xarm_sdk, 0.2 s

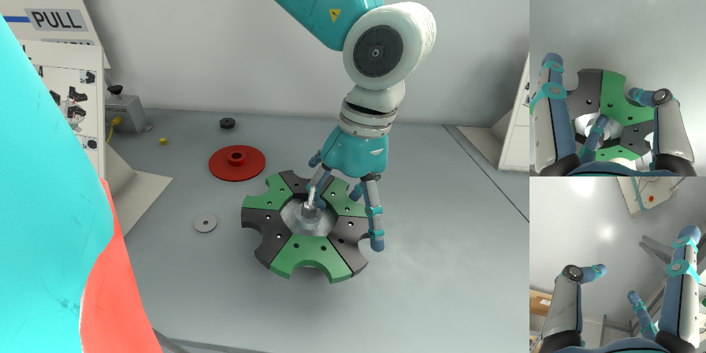R 281 -391 144, 1 0 -100, 94 33 0, 46, tips 0 -29 123, 93 0 111, 0 29 123, -96 0 109. L 379 182 69, -3 1 -100, 93 -38 -3, 44, tips 0 29 123, 88 0 115, 0 -28 123, -90 0 113. Base. Head 50 42. Camera 130 64 339, 48 57 -66, 76 -64 0
right.set_servo_cartesian([281.5, -390.9, 143.6, 179.7, 0.4, 109.3])
right.set_gripper_position(307)
right.move_thumb(0.0, -29.5, 122.9)
right.move_index(93.1, 0.0, 111.3)
right.move_middle(0.0, 29.5, 122.7)
right.move_ring(-95.9, 0.0, 108.8)
left.set_servo_cartesian([378.9, 181.6, 69.2, -178.3, 0.4, 67.9])
left.set_gripper_position(294)
left.move_thumb(0.0, 29.1, 123.1)
left.move_index(87.9, 0.0, 114.9)
left.move_middle(0.0, -28.0, 122.9)
left.move_ring(-90.2, 0.0, 113.4)
base.move(0.0, 0.0, 0.0)
head.move(49.9, 41.6)

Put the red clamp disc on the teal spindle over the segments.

right.set_servo_cartesian([281.2, -391.0, 143.6, 179.7, 0.4, 109.3])
right.set_gripper_position(305)
right.move_index(96.0, 0.0, 108.5)
right.move_ring(-96.2, 0.0, 108.5)
left.set_servo_cartesian([378.7, 183.6, 89.9, -178.3, 0.4, 67.9])
left.set_gripper_position(308)
left.move_thumb(0.0, 29.2, 123.4)
left.move_index(93.5, 0.0, 110.5)
left.move_middle(0.0, -30.2, 123.4)
left.move_ring(-93.8, 0.0, 110.6)
